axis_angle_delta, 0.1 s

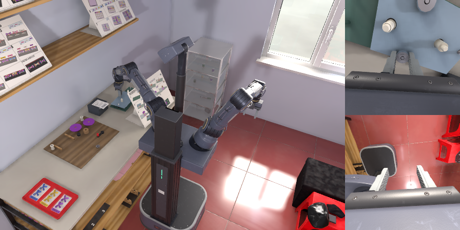R 297 -365 306, 0 0 -100, -1 -100 0, 62. L 336 714 51, 0 0 -100, -94 -34 0, 26. Base. Camera -1192 -511 1441, 69 33 -64, 46 -89 4

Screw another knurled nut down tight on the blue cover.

right position: 0.0 0.0 0.0; rotation: 0.61 -0.80 0.00 0.1
left position: -0.1 0.0 0.0; rotation: -0.29 0.55 0.78 0.1; gripper: 4.1
base: 0.0 0.0 0.0
